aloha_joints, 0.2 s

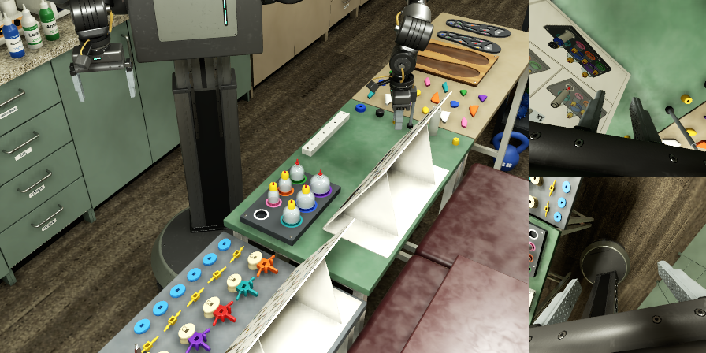R joints 130 37 -106 140 -71 27 -167, 364 -229 382, 0 0 -100, 0 -100 0, 110. L joints 94 100 -117 124 -71 -16 10, 233 562 130, 1 4 -100, -98 21 0, 37. Torso joints 808. Base. Camera 1623 23 1125, -77 8 -64, 12 99 -2
[1.637, 1.748, -2.046, 2.162, -1.240, -0.277, 0.167, 0.33, 2.268, 0.653, -1.845, 2.450, -1.242, 0.472, -2.913, 1.00, 0.808, 0.000, 0.000, 0.000]

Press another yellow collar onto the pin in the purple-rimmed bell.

[1.632, 1.872, -2.002, 2.000, -1.240, -0.200, -0.108, 0.33, 2.267, 0.651, -1.846, 2.448, -1.243, 0.472, -2.913, 1.00, 0.808, 0.000, 0.000, 0.000]
